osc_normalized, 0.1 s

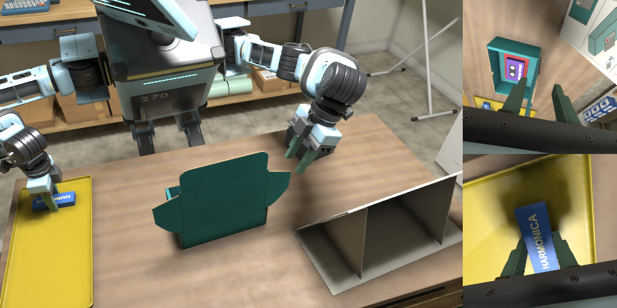R 402 -405 20, 0 0 -100, -99 11 0, 39. L 675 180 231, -2 -36 -93, 100 1 -3, 41. Base. Camera 1186 -169 815, -68 26 -68, 34 94 1

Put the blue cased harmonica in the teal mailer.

[0.038, 0.050, 0.156, 0.000, 0.003, 0.014, 0.35, 0.000, 0.000, 0.000, 0.000, 0.000, 0.000, 0.26, 0.000, 0.000, 0.000]
